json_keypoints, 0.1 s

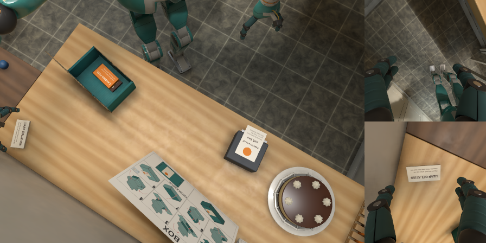R 354 -746 101, -3 -3 -100, -83 56 1, 126, tips 0 -73 146, 12 72 147, -12 72 147. L 450 220 150, 17 -4 -98, -15 -99 1, 114, tips 0 66 145, 12 -65 147, -12 -65 146. Base. Camera 811 -273 1105, -19 9 -98, 45 89 -1
{"right": {"points": [357.8, -743.2, 221.2, 414.5, -787.2, 100.4, 293.6, -705.3, 102.1], "thumb": [0.0, -73.2, 145.8], "index": [11.5, 71.8, 146.9], "middle": [-11.5, 71.7, 146.9]}, "left": {"points": [429.7, 225.1, 267.9, 440.6, 154.0, 150.7, 460.3, 286.8, 148.9], "thumb": [0.0, 66.5, 145.3], "index": [11.5, -65.1, 146.6], "middle": [-11.5, -64.7, 146.2]}, "base": [0.0, 0.0, 0.000]}

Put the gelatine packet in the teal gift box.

{"right": {"points": [358.6, -747.7, 201.2, 415.4, -792.2, 80.6, 294.4, -710.3, 81.9], "thumb": [0.0, -75.2, 145.8], "index": [11.5, 73.8, 146.9], "middle": [-11.5, 73.7, 146.9]}, "left": {"points": [429.6, 225.2, 267.4, 440.5, 153.8, 150.2, 460.2, 287.1, 148.4], "thumb": [0.0, 66.9, 145.6], "index": [11.5, -64.7, 146.6], "middle": [-11.5, -65.4, 146.3]}}
